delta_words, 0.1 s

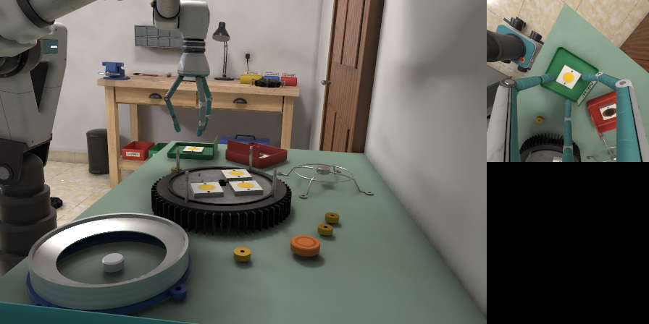R -128 223 1062, 0 100 0, 100 0 -4, 68, tips 0 -41 199, 35 20 199, -35 21 199. Base. Camera 294, 1 28 96, 100 -4 0

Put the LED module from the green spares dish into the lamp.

R down 32 away 1 tipaway 0 open 1t500500500i500500500m500500500 B500500500
